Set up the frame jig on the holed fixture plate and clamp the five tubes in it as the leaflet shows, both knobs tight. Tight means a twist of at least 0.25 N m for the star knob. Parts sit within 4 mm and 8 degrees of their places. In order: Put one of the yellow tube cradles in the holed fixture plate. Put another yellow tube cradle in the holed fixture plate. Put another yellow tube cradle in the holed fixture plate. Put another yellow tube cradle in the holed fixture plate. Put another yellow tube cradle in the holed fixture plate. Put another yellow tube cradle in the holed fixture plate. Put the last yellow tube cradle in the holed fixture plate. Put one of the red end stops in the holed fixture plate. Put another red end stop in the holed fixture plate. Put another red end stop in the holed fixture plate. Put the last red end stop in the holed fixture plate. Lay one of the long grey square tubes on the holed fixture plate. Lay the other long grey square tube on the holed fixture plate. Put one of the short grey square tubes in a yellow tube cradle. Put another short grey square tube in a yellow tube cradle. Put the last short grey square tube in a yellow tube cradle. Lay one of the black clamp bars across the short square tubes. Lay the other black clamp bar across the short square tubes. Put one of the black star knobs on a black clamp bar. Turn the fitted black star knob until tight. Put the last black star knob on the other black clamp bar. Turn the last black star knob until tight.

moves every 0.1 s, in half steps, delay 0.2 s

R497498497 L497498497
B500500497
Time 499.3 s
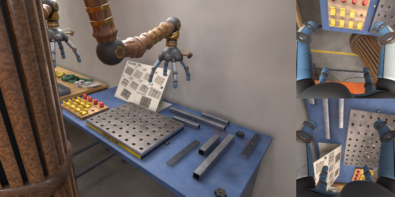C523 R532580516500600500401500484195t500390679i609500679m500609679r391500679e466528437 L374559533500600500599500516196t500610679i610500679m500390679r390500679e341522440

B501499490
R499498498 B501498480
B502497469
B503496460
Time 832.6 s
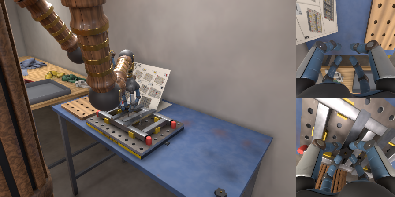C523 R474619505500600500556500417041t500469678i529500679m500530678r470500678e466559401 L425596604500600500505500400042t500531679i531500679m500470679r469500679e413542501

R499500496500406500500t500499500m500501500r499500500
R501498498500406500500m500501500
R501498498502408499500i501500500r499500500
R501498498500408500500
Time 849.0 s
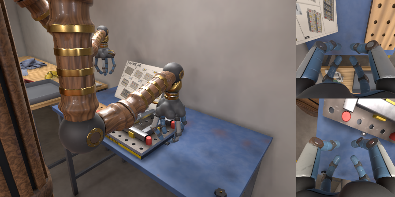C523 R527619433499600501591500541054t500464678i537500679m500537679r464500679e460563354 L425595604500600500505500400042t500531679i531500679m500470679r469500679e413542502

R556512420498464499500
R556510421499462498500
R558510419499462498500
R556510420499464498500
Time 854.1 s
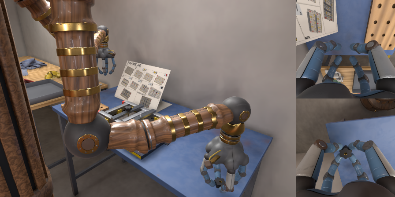C523 R565629381500600500502500600032t500474678i526499678m500526678r474500679e465563349 L425595604500600500505500400042t500531679i531500679m500470679r469500679e413542502

R460472554501462502500
R461480556501462502500
R459484556501462502500
R457488557501464502500
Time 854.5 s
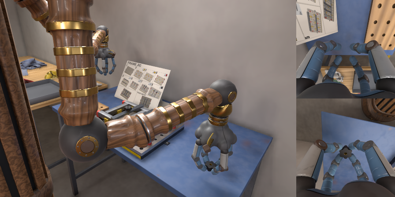C523 R557621392501600500474500596032t500474678i526499678m500526678r474500679e464562345 L425595604500600500505500400042t500531679i531500679m500470679r469500679e414542502

R459492558500464500500
R459494558502462499500
R459494558502462501500
R459494558501462502500
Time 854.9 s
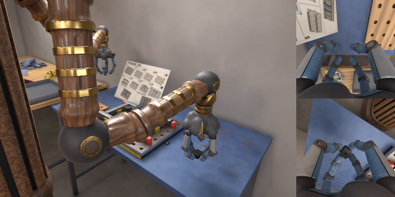C523 R548618405500600500447501585032t500474678i526499678m500526678r474500679e465562343 L425595604500600500505500400042t500531679i531500679m500470679r469500679e414542502

R459494558500464500500
R459496558502464499500
R457496559502462501500
R457494559501462502500
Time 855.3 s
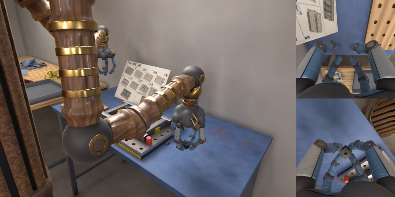C523 R539617418501600500425501566032t500474678i526499678m500526678r474500679e467562344 L425595604500600500505500400042t500531679i531500679m500470679r469500679e413542502

R459494558500464500500
R459496558500464500500
R459494558500464500500
R459494558502464501500
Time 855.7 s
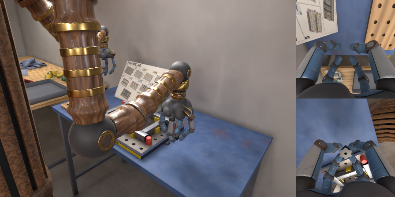C523 R530616432500600500409500541032t500474678i526499678m500526678r474500679e468563349 L425595604500600500505500400042t500531679i531500679m500470679r469500679e413542502

R459494556502462501500
R459496556500462500500
R459494558500464500500
R459494558502464499500
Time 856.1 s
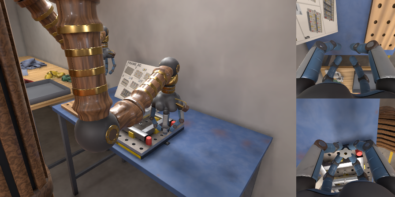C523 R521615445500600500401500513032t500474678i526499678m500526678r474500679e469563356 L425595604500600500505500400042t500531679i531500679m500470679r469500679e413542502

R459494558502462499500
R459494556500462500500
R459494556500464500500
R459494556502464499500
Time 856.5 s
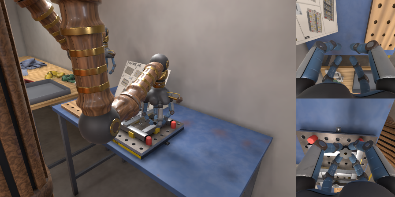C523 R511614460500600500402500480032t500474678i526499678m500526678r474500679e468564368 L425595604500600500505500400042t500531679i531500679m500470679r469500679e413542502

R459494558502462499500
R459494556500462500500
R461494556500464500500
R461494558502464499500
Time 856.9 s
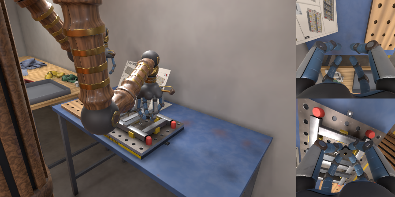C523 R503614472500600500410500456032t500474678i526499678m500526678r474500679e467564376 L425595604500600500505500400042t500531679i531500679m500470679r469500679e413542502

R464494551502468499500
R471494539502474499500
R481496523502484499500e487494528
hold
